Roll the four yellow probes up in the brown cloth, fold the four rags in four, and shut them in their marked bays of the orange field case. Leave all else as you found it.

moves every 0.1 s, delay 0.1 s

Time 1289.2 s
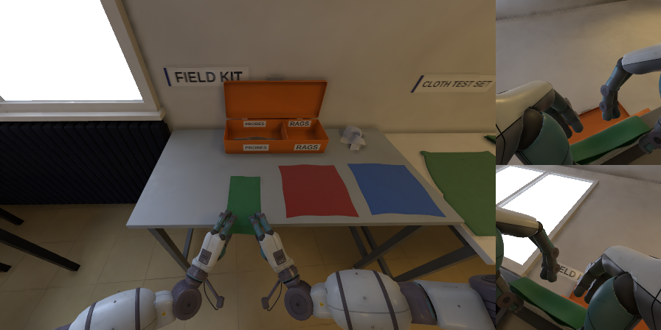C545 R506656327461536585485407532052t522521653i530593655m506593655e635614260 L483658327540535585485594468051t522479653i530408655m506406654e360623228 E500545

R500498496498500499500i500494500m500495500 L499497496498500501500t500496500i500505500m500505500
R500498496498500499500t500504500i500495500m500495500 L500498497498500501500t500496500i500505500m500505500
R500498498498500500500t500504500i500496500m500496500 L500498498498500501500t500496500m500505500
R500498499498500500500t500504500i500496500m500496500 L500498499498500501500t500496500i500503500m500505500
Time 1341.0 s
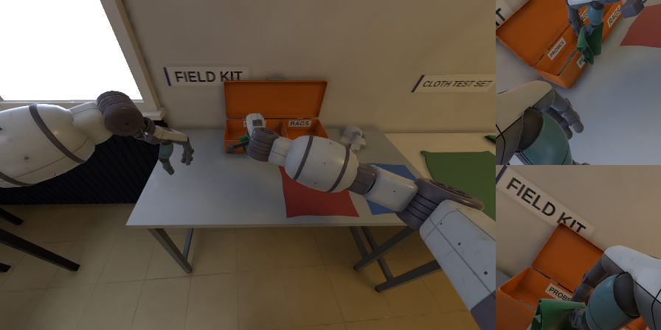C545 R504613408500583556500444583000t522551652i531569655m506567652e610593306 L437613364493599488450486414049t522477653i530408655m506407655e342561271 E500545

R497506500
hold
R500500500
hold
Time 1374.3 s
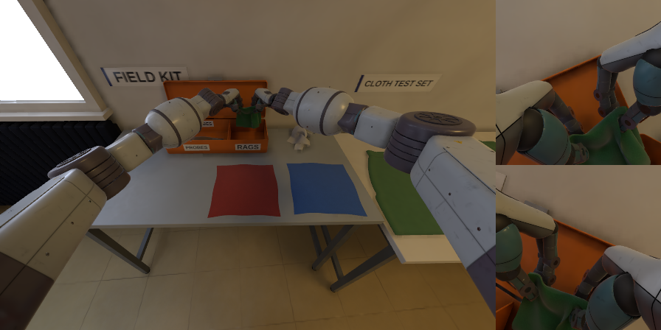C545 R508612464470586542482451586000t522550651i530570654m506570653e594560326 L487613464529585543483549414000t522451654i530431655m506434655e406581321 E500545

R501505503501500500500 L500505503501500500500
R501505503 L500505503
R500505503 L500505503
R500505503501500500500 L499505503
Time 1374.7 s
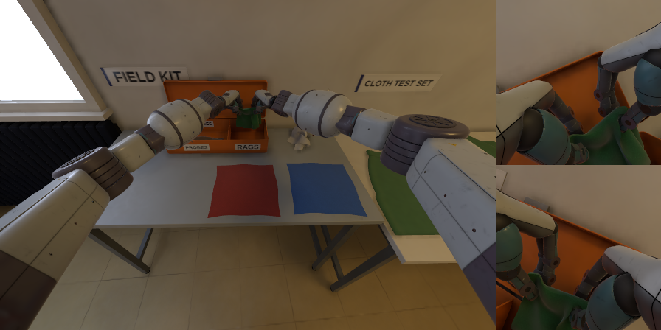C545 R508614466470585543482450585000t522550651i530570654m506570653e592562326 L488615466529585544483550415000t522451654i530431655m506434655e408581321 E500545

R500505503 L499506503
R500506503 L500506503501500500500
R500505504501500500500 L501504503
R500506503 L500505503
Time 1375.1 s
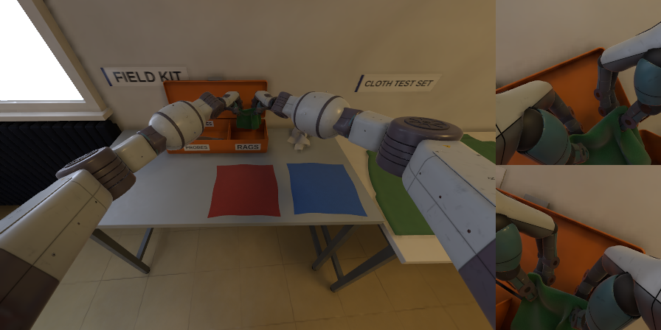C545 R508616467470585544482450585000t522550651i530570654m506570653e591563326 L487617467529585544483550415000t522451654i530431655m506434655e409582321 E500545

R501505503 L500505503
R501505503 L500505503501500500500
R501506502501500500500 L500506502
R500506502 L500506502
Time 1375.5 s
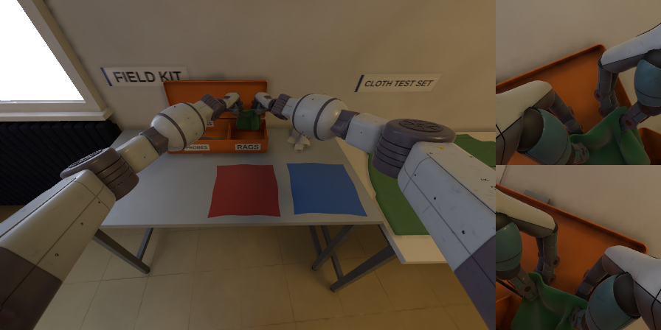C545 R508618468470584544482449584000t522550651i530570654m506570653e589564326 L488619468529584545483551416000t522451654i530431655m506434655e411583322 E500545

R500505502 L500506502
R500505502 L500506502
R500506501 L500507501
R500506501 L500506501
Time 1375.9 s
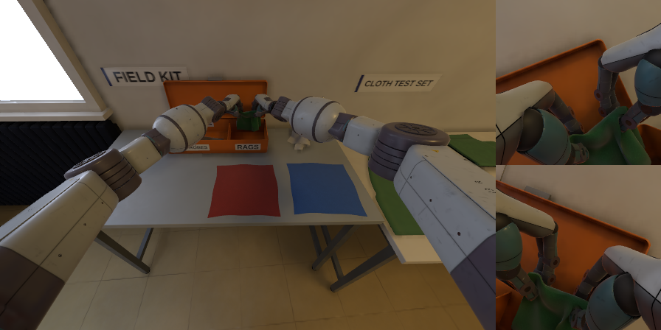C545 R508621469470584545482449584000t522550651i530570654m506570653e588567326 L488621469529584545483551416000t522451654i530431655m506434655e412583322 E500545

R500506500 L500506500
R500506500 L500506500
R500506500 L500506499
R500505500499500500500 L500505500499500500500
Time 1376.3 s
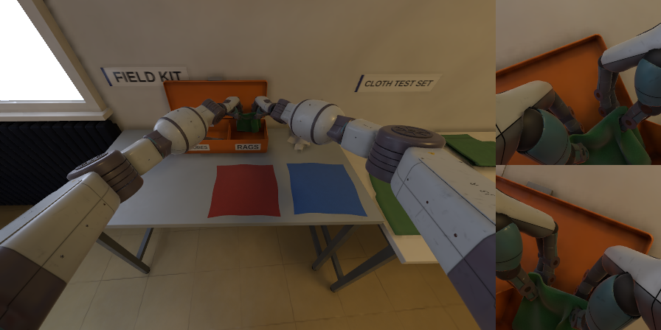C545 R508623469470584545482449584000t522550651i530570654m506570653e587568326 L488624469529584545483551416000t522451654i530431655m506434655e413584321 E500545

R500506499 L500505499
R500505499 L500505499499500500500
R501506498499500500500 L500507498
R501505499 L500506499499500500500
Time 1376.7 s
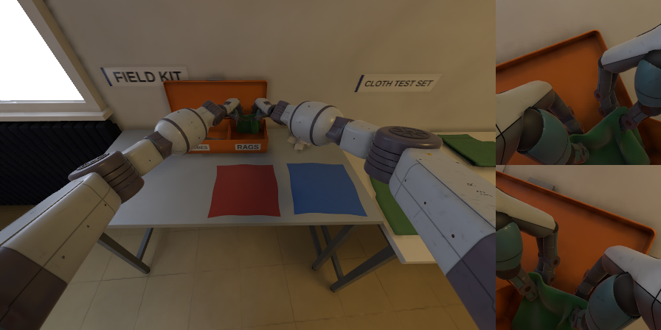C545 R508626469470585544482450584000t522550651i530570654m506570653e586569326 L487626468529585544483550415000t522451654i530431655m506434655e413585321 E500545

R501505499499500500500 L500505498
R500506497498500500500 L500504497498500500500
R500504496498500500500 L500505496498500500500
R500503496498500500500 L500503497498500500500e498496500
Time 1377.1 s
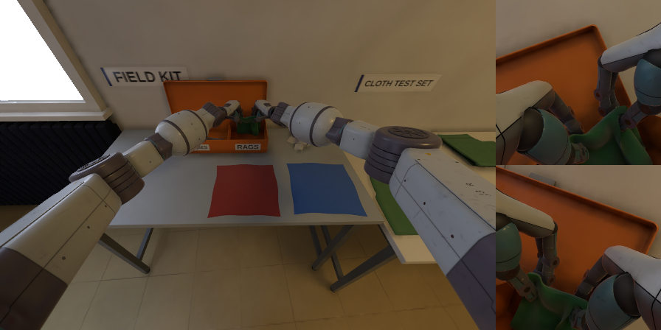C545 R508628468470585542482451585000t522550651i530570654m506570653e586569326 L488629467529586542483548414000t522451654i530431655m506434655e413586321 E500545

R500504496498500500500 L500505496498500500500e497497500
R500504497498500500500 L500503496498500500500t500488496i499510497m501504498
R500505496497500500500 L500505495497500500500
R500504496497500500500e501491502 L499504496497500500500
